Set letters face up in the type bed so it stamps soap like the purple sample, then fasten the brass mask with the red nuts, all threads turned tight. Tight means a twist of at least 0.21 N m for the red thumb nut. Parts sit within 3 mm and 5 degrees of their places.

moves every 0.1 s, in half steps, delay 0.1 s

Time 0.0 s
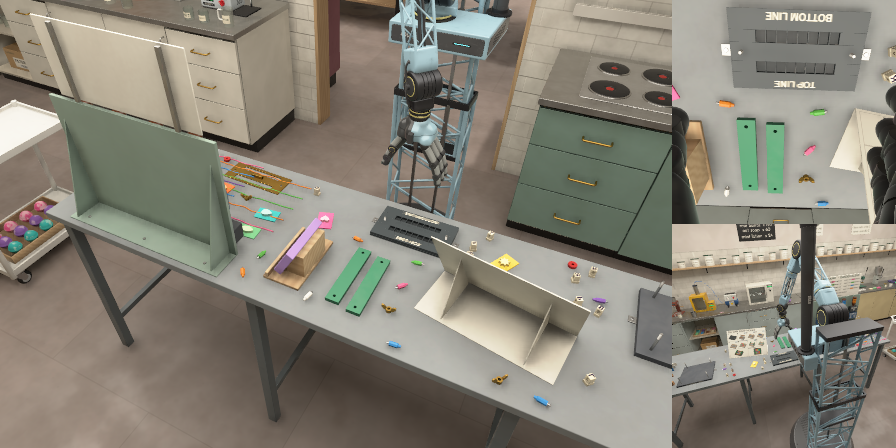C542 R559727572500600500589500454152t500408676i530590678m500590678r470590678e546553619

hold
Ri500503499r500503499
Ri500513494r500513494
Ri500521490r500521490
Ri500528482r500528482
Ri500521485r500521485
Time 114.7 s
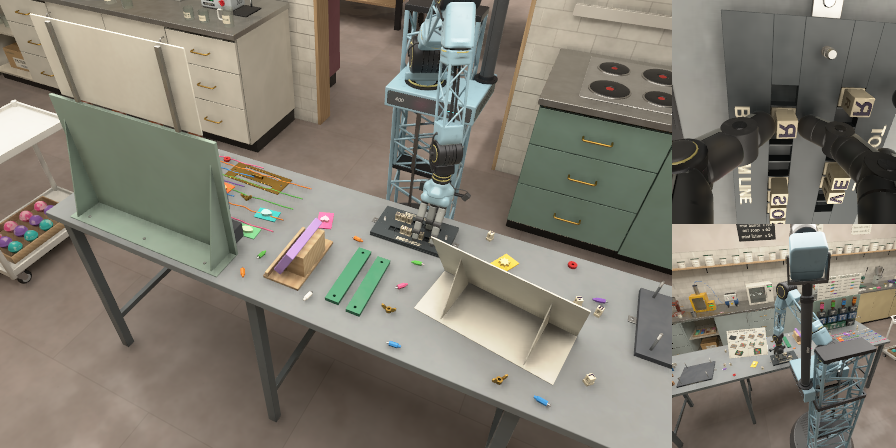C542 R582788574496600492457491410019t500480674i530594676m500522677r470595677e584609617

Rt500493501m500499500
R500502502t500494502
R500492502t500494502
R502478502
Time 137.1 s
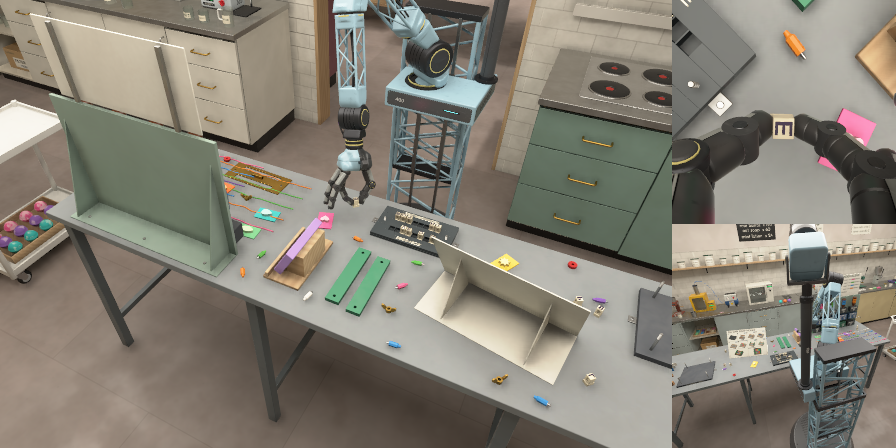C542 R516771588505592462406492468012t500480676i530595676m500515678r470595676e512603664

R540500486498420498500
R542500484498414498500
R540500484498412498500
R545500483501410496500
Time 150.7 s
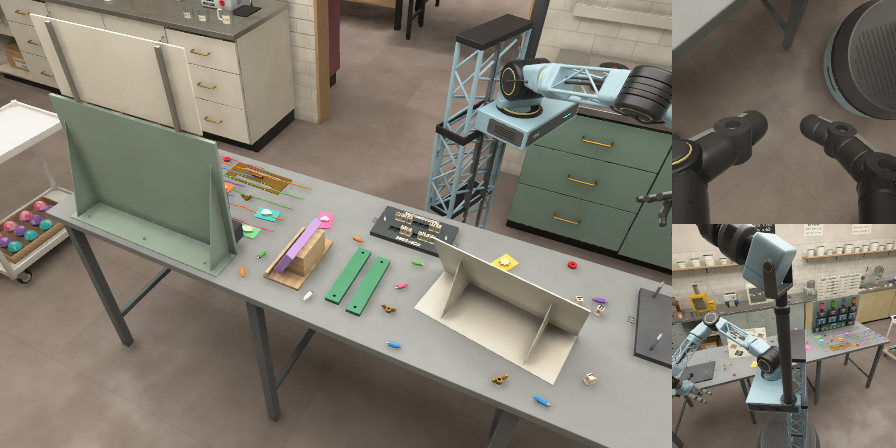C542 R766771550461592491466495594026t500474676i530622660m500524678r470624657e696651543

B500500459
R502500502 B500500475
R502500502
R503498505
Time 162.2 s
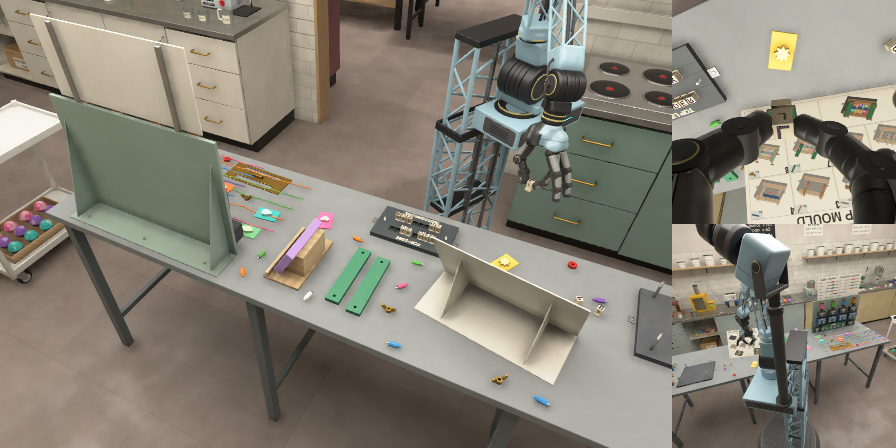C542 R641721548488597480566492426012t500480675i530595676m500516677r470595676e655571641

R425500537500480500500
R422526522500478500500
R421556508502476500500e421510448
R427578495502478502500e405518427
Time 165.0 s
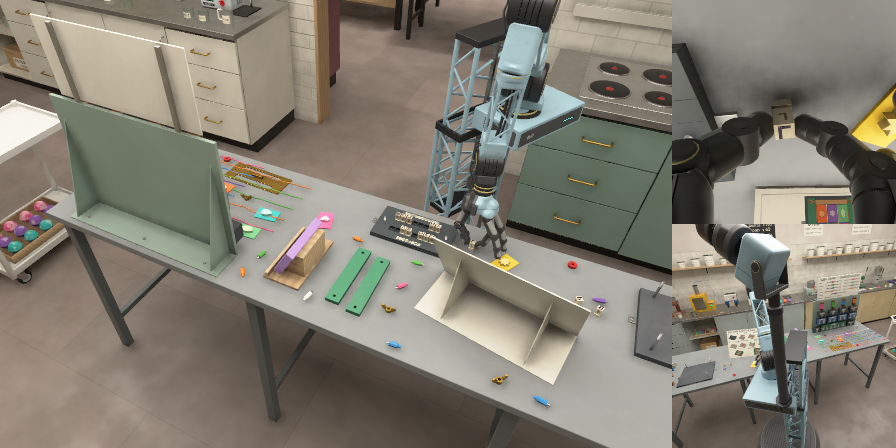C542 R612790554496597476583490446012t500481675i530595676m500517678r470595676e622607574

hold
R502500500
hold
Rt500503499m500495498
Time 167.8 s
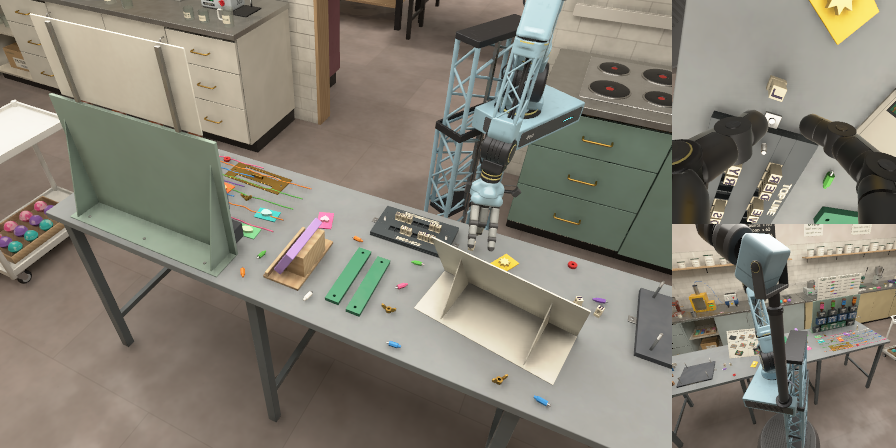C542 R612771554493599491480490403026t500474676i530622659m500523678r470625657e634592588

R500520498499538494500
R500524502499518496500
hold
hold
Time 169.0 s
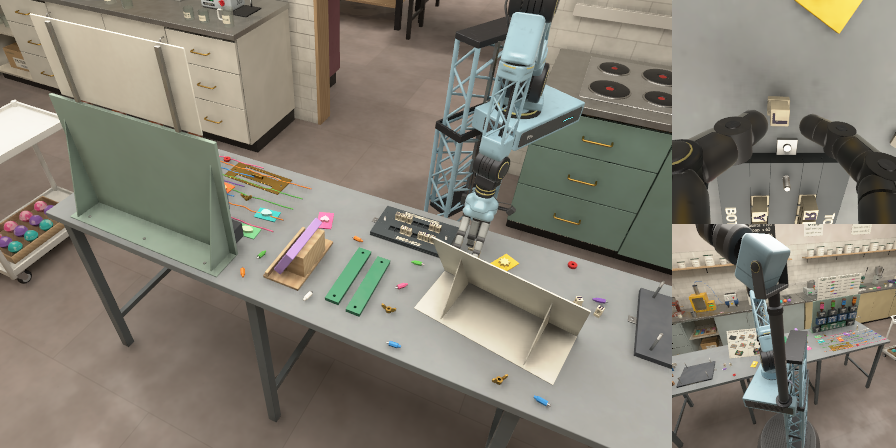C542 R612786554496600492457491410026t500474676i530622659m500523678r470625657e624602578

R500518500
R500512500
hold
hold
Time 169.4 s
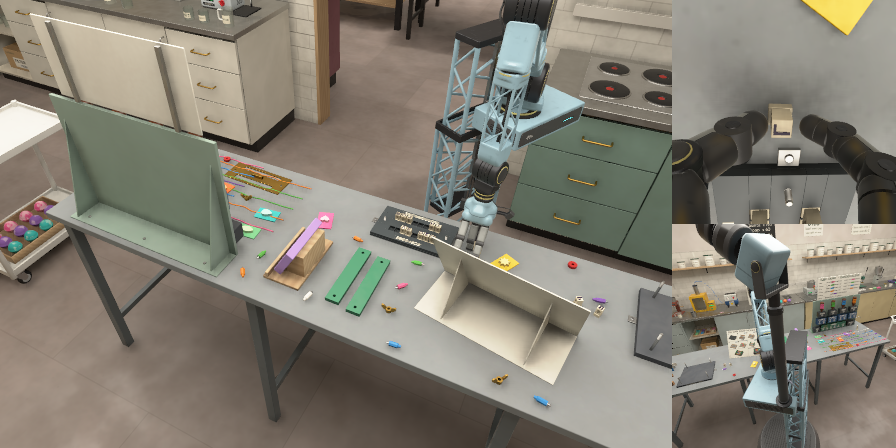C542 R612790554496600492457491410026t500474676i530622659m500523678r470625657e620606576

hold
Rt500502500i500502498m500498500
Rt500505500m500495500
hold
Rt500505500i500503497m500495500
Rt500505500m500495500
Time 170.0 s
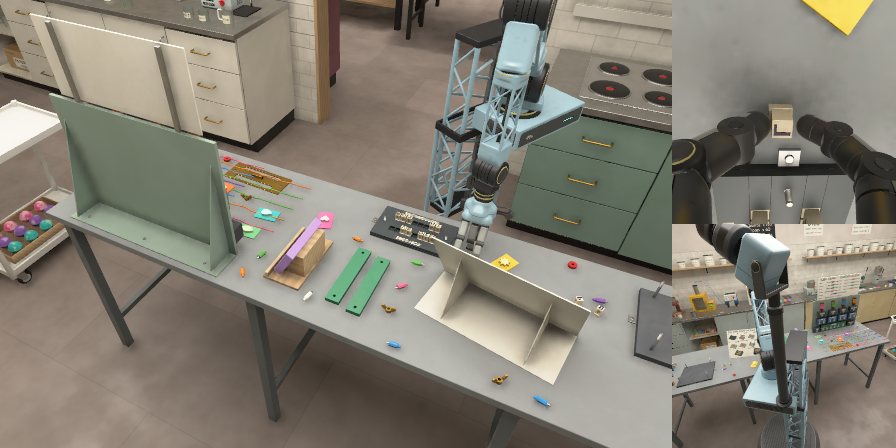C542 R612790554496600492457491410019t500477676i530621660m500520678r470625657e620606576

Rt500505500m500495500
Rt500501500m500498500
Rt500503498i500502498m500494497r500498502
Rt500506497i500499501m500490495r500493506
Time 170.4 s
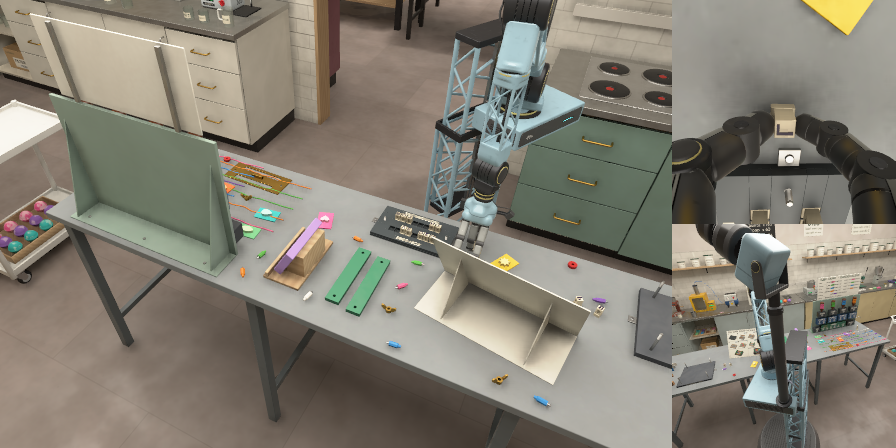C542 R612790554496600492457491410014t500480676i530621660m500518679r470625657e620606576

Rt500507497i500494505m500488495
Ri500492506r500493506
Rt500507497i500492506r500492506
Ri500493505r500492506
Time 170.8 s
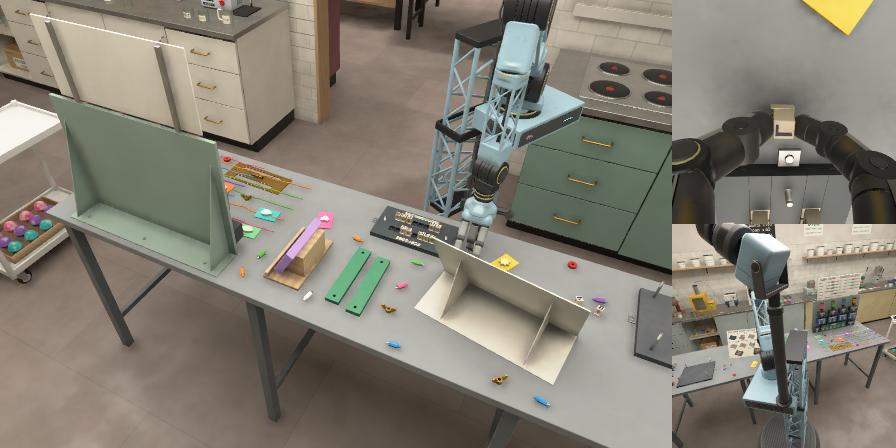C542 R612790554496600492457491410012t500481676i530614666m500516678r470618663e620606576

Ri500494504r500492506
Ri500494504r500492505
R500498500
R500484500t500507498i500496502r500497502
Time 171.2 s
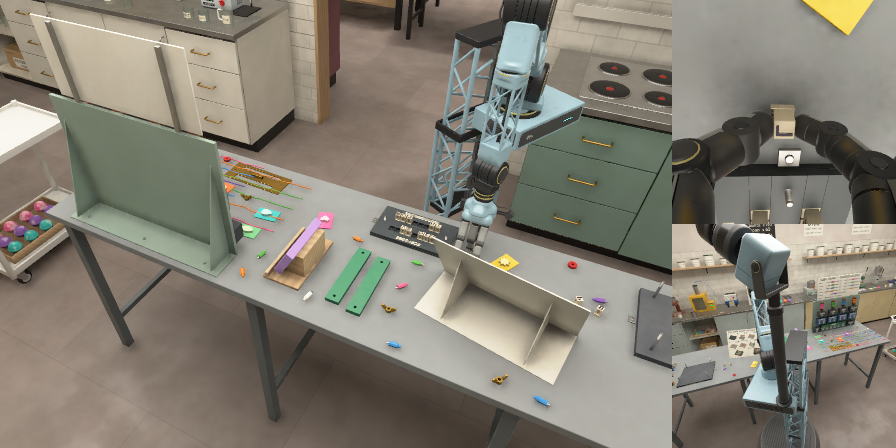C542 R612790554496600492457491410012t500481675i530607671m500516678r470608670e620606576

R498466502r500495502
R487444505
R467430511i500496502r500496502
R432434522i500495502r500495503
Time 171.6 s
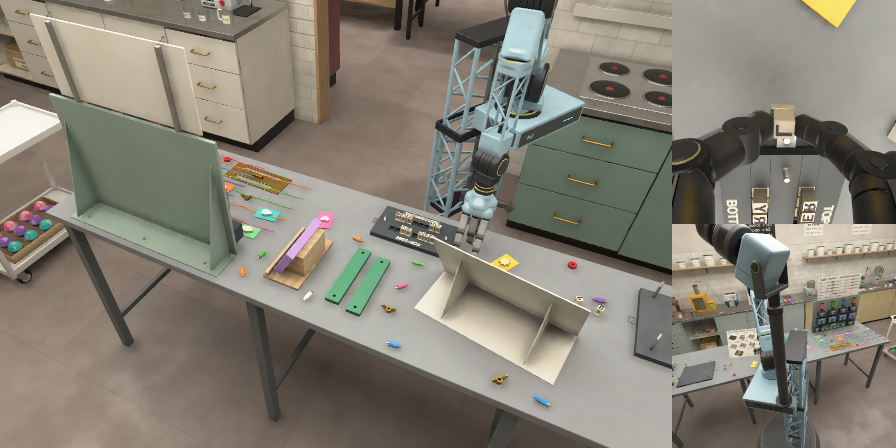C542 R610781554496600492457491410012t500481676i530604672m500516678r470601673e624601581

R401450532r500494503
R384470537502502500500i500496502r500496502
R379486540i500495502
R379494540500502500500r500498500
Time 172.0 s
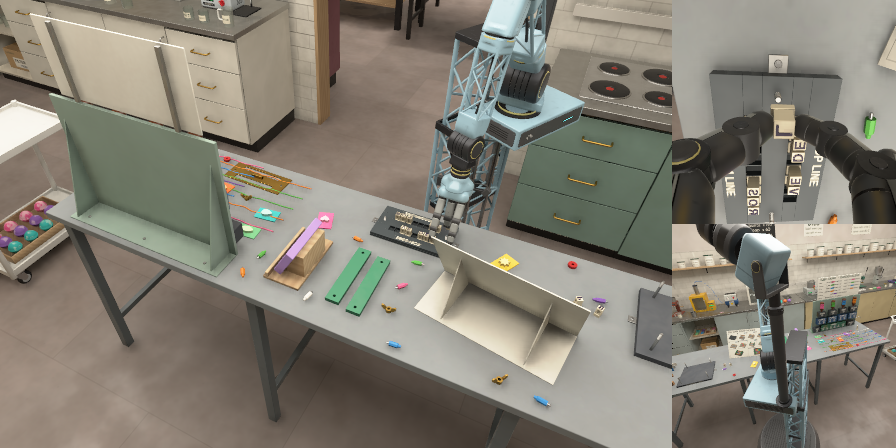C542 R589772561496600492457491410012t500481676i530598675m500516678r470597676e619593594

R375498541e431514536
R375504541
R379508540
R392514536500502502500
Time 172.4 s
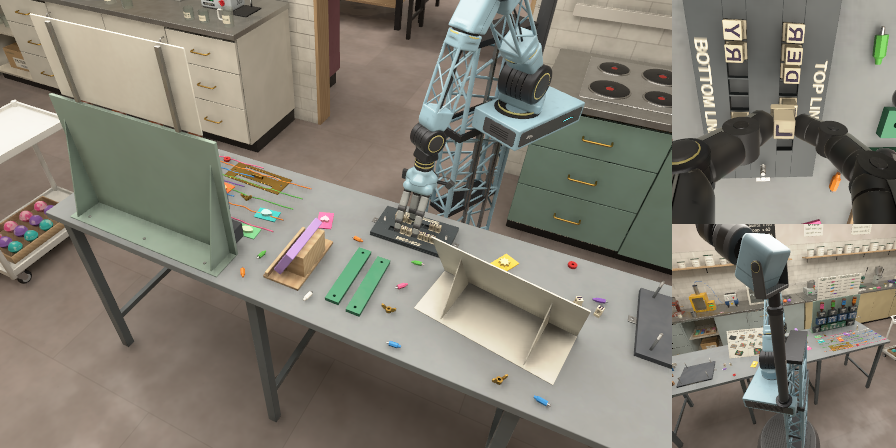C542 R562772570497600492456491411012t500481676i530594676m500516678r470595676e603596603

R412520530
R445526517
R476530507
R493522503
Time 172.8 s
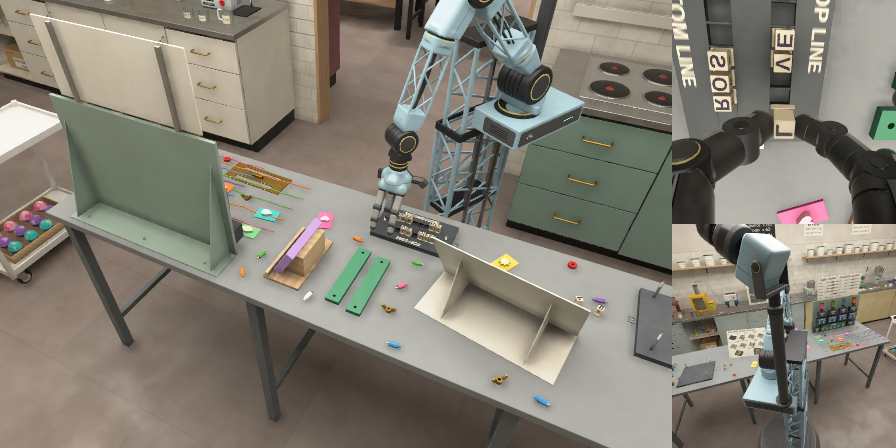C542 R546777575496600492455491411012t500481676i530594676m500516678r470595676e591602607

hold
hold
hold
R505504497500498500500
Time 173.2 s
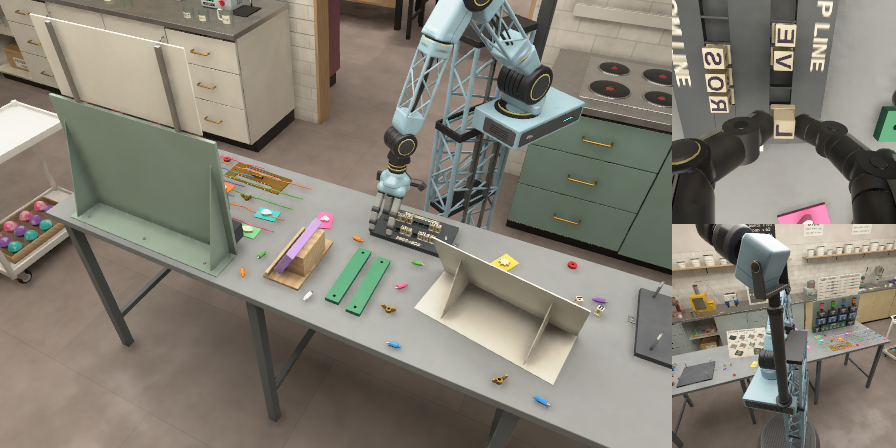C542 R545778576496600492455491411012t500481676i530594676m500516678r470595676e589604607

R507510495
R505514497500498500500
R502516500
R500518502
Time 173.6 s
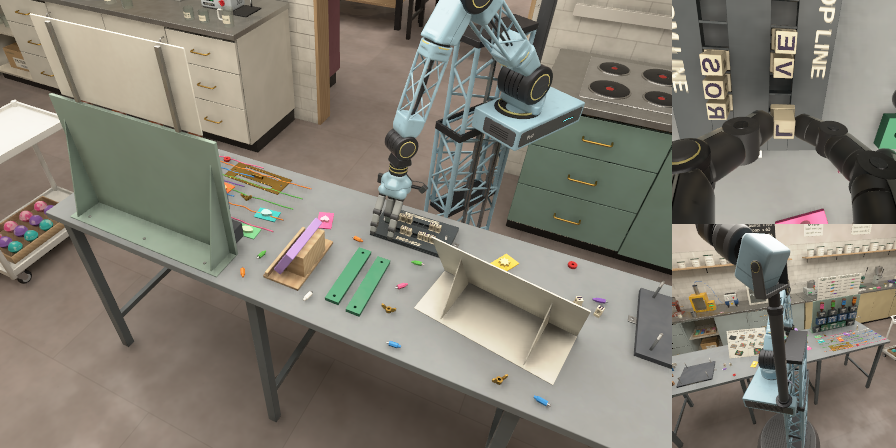C542 R546781575496600492457491410012t500481676i530594676m500516678r470595676e588605606

R500518500
R500514500
R500512500
R500508500
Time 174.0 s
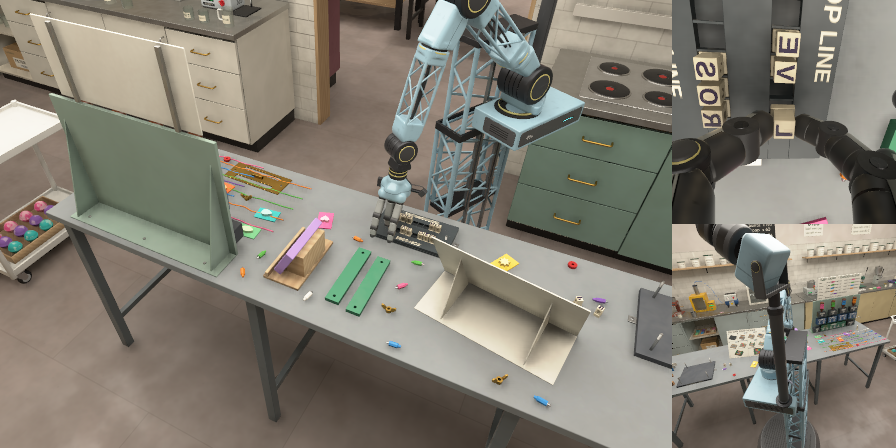C542 R546784575496600492457491410012t500481676i530594676m500516678r470595676e585608605

R500508500
R500508500
R500508502
R500508502
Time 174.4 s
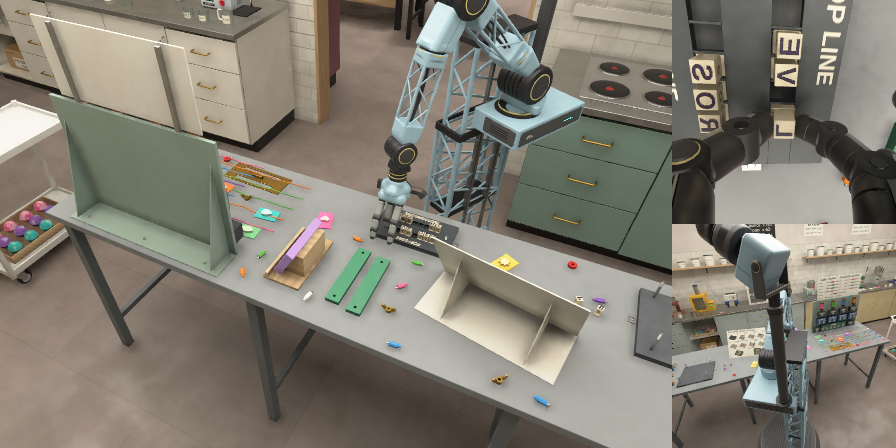C542 R546786575496600492457491410012t500481676i530594676m500516678r470595676e584609604

R502510500
hold
R500502500
hold
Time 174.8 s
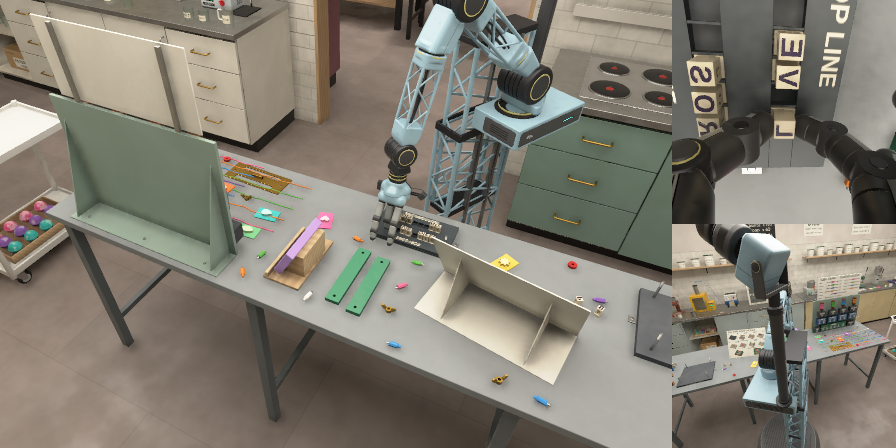C542 R546788575496600492457491410012t500481675i530594676m500516678r470595676e583610604

hold
Rt500504499m500495498
Rt500499500m500499500
Rm500501500
hold
Rt500498500m500500499
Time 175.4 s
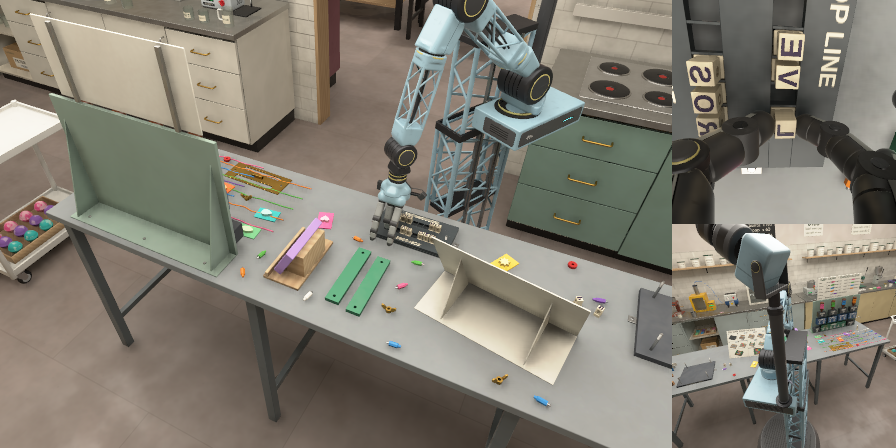C542 R546788575496600492457491410014t500481675i530594676m500518678r470595676e583610604

Ri500502499m500501499r500502499
Rt500493500i500504498m500505499r500504498
Rt500492501i500515492m500506500r500516491
Rt500491501i500520488r500520489
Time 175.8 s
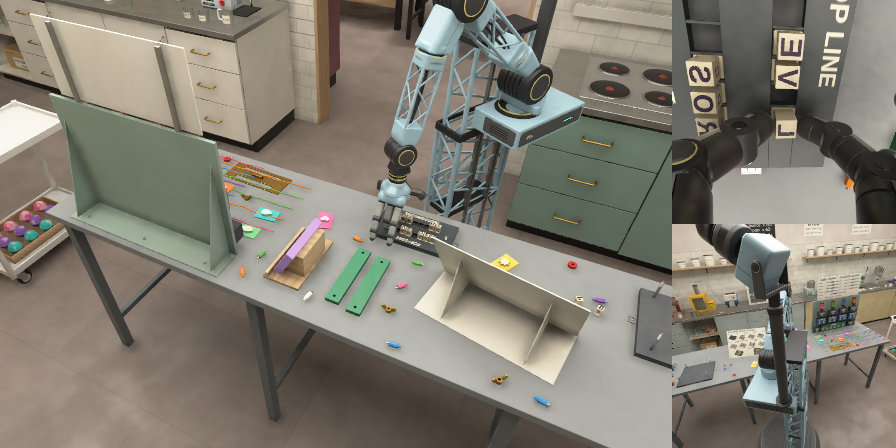C542 R546788575496600492457491410019t500479675i530597675m500521677r470597675e583610604

Rt500492502i500520488m500502501r500517490
Rt500493502i500516489r500512492
Ri500510492r500510492
R502494500t500494502i500506495r500509493
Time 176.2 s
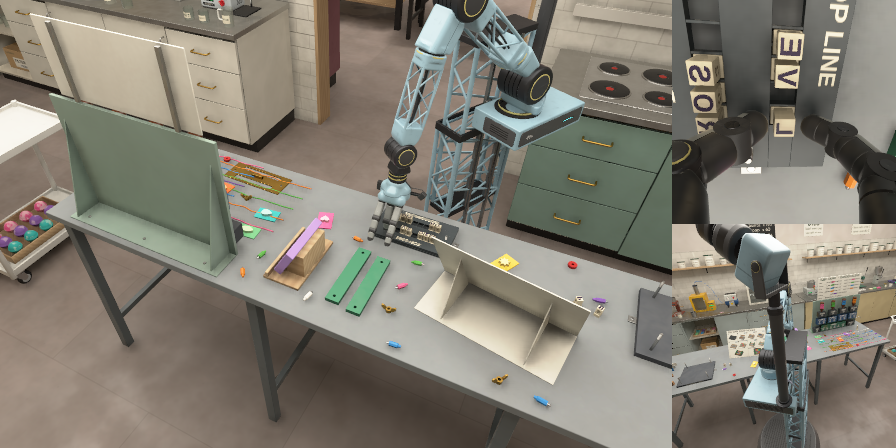C542 R546787575496600492457491410027t500474675i530619661m500524678r470617663e583610604

R502482500i500504497
R502464502t500499500
R503442503t500503499
R521434515t500504499
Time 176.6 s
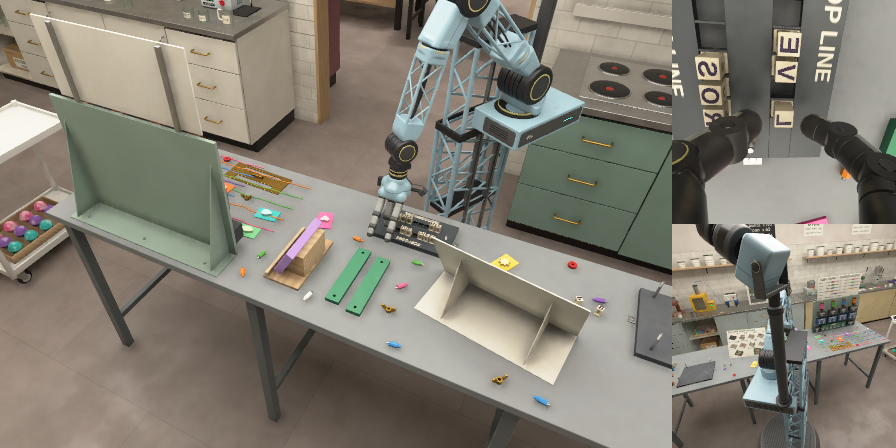C542 R546782575496600492457491410031t500470677i530624657m500524678r470625657e585607605

R546440532i500501499
R562460544
R564482544t500502500
R554498536
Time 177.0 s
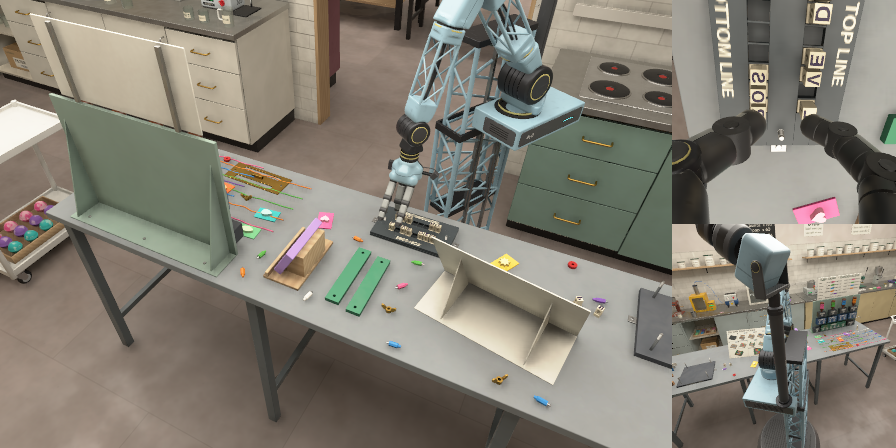C542 R556771582495600491457490410028t500473676i530623658m500524678r470625657e596596612

R539502527t500501500
R523500517i500502498
hold
R502500500
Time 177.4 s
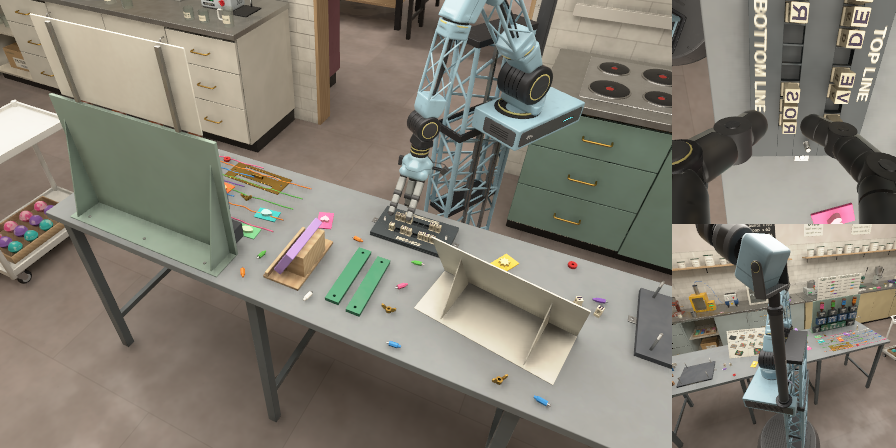C542 R564771587496600492457491410027t500474676i530623658m500524678r470625657e598593615

hold
hold
B500500503
B500500512
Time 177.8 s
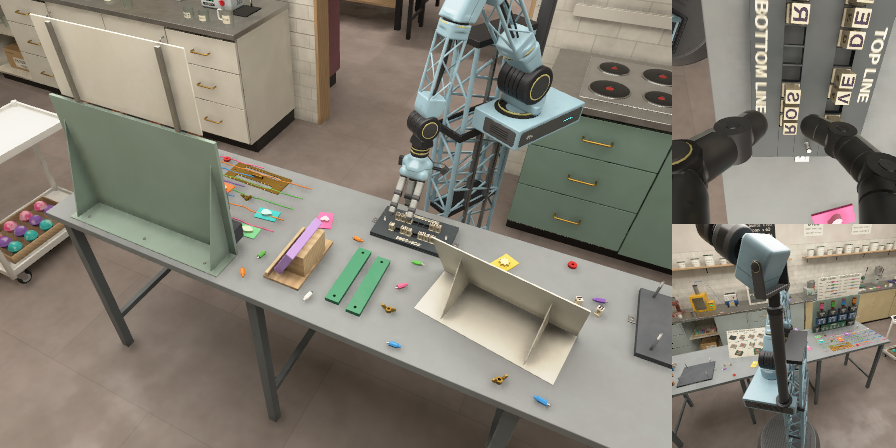C542 R564771587496600492457491410027t500474676i530623659m500524678r470625657e598593615

B500500525
B500500539
R502500498 B500500550
B500500559
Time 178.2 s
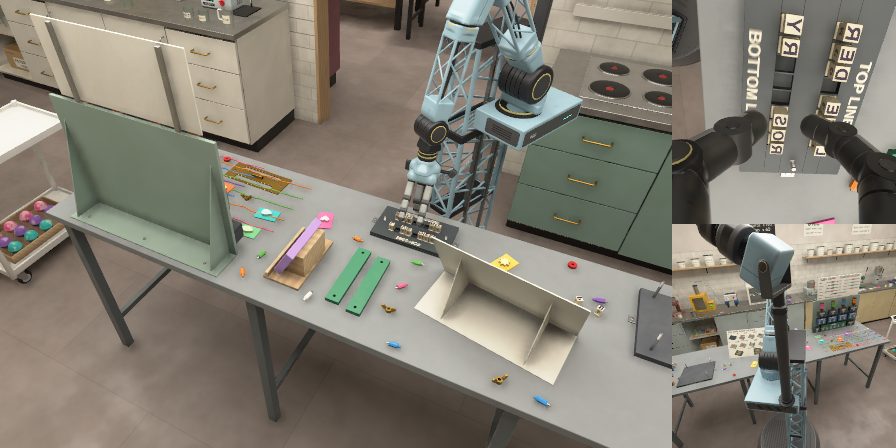C542 R571771580497600491465491407027t500474676i530623659m500524678r470625657e602593612

B500500566
B500500570
B500500571
B500500569
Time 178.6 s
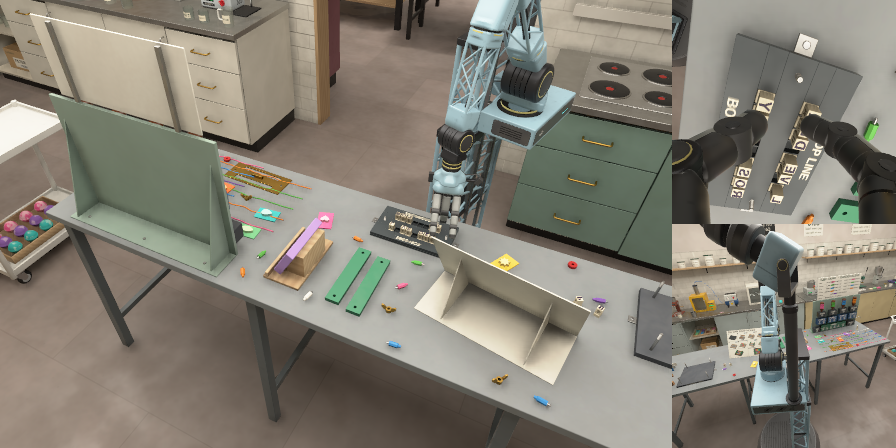C542 R590771566499600491484491402027t500474676i530623659m500524678r470625657e614593603

B500500565
B500500558
B500500549
B500500537
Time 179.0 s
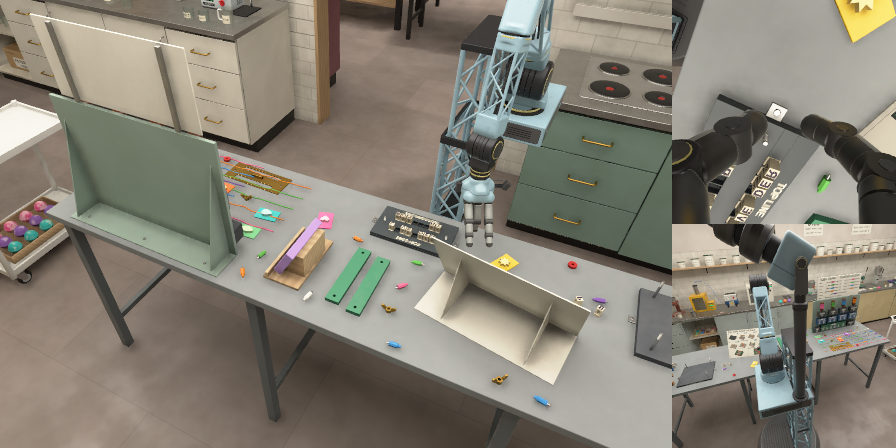C542 R610771556500600491502491400027t500474676i530623659m500524678r470625657e627593597

B500500524
B500500511
R498500502 B497500503
B492500499
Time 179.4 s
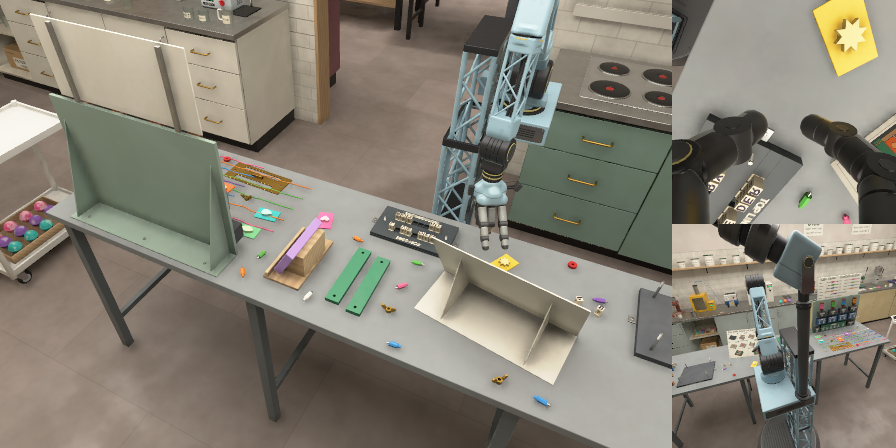C542 R617771554501600491508491401027t500474676i530623659m500524678r470625657e632593595

B486500499
B480500499
B473500500
B467500500
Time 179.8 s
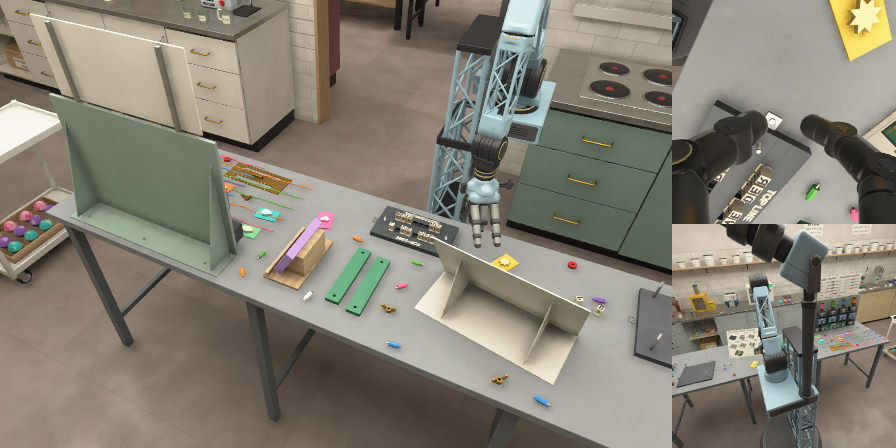C542 R610771557501600491508491401027t500474676i530623659m500524678r470625657e627593598

B462500500
B457500499
B451500500
B446500500
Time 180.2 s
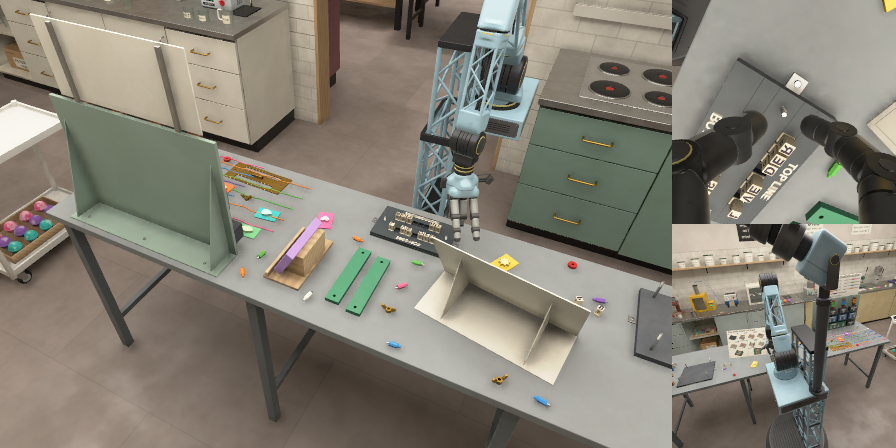C542 R595771564501600491508491401027t500474676i530623659m500524678r470625657e613593605

B442500500
B439500500
B436500500
B432500500
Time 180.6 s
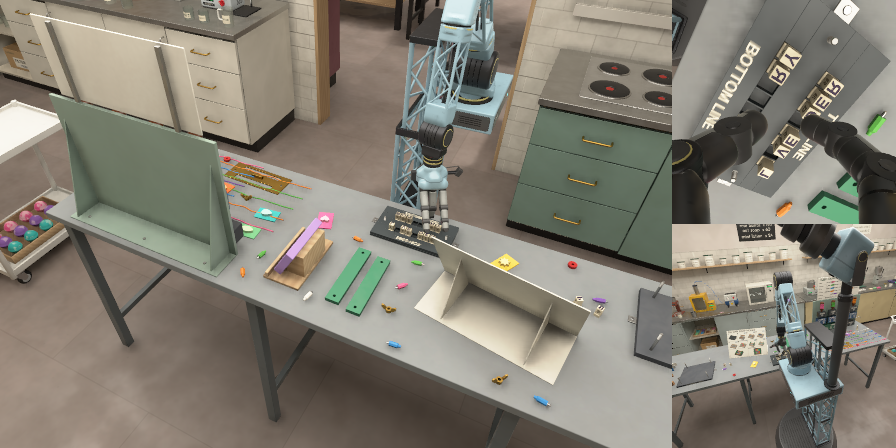C542 R572771575501600491508491401027t500474676i530623659m500524678r470625657e590593615

B429500500
B428500500
B427500500
B426500500
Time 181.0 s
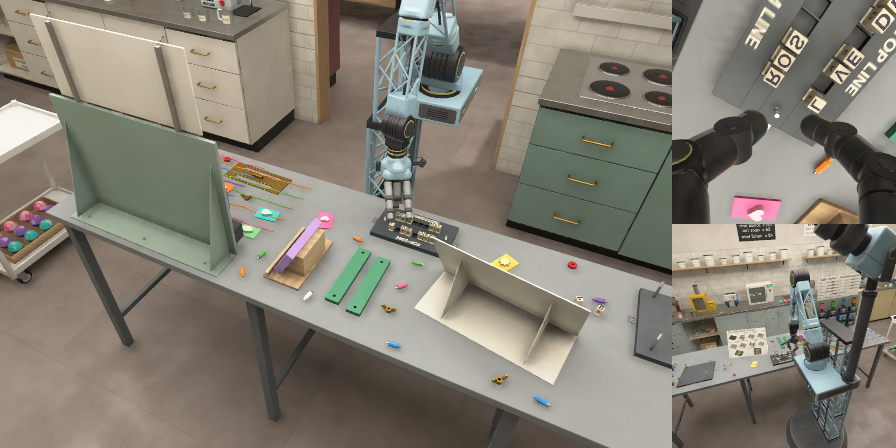C542 R544771588501600491508491401027t500474676i530623659m500524678r470625657e563593628

B425500500
B425500500
B426500501
B428500501
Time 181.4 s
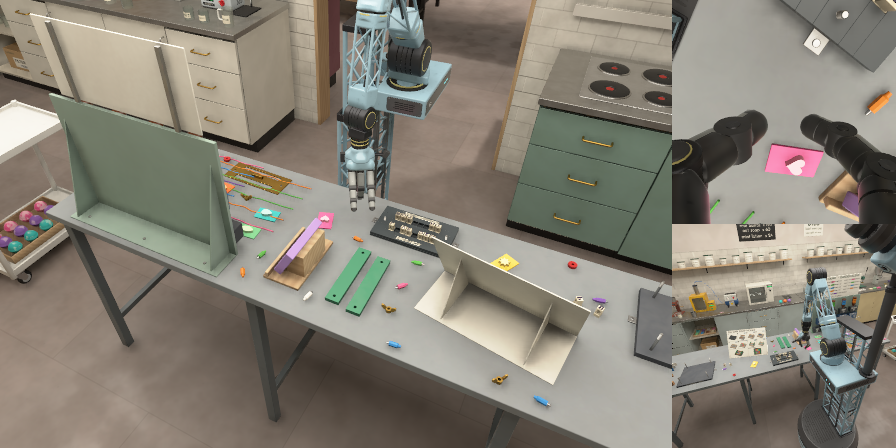C542 R515771601501600491508491401027t500474676i530623659m500524678r470625657e534593641

B430500500
B432500500
B435500500
B438500500
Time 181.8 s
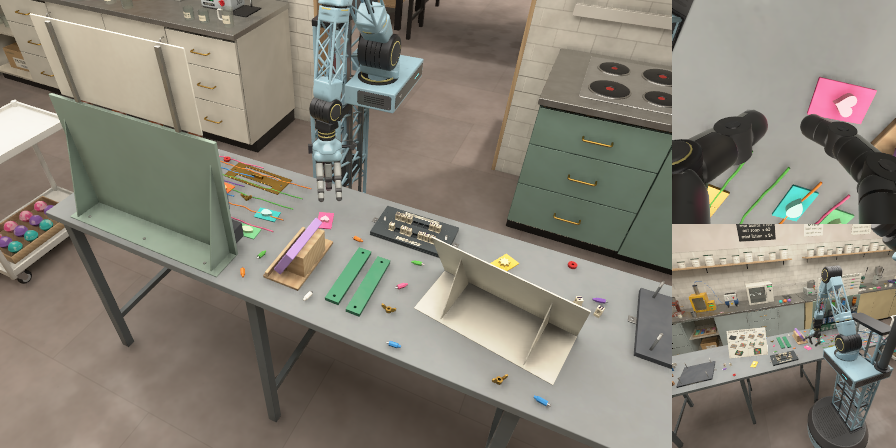C542 R488771614501600491508491401027t500474676i530623659m500524678r470625657e507593654

B442500500
B447500500
B451500500
B456500500
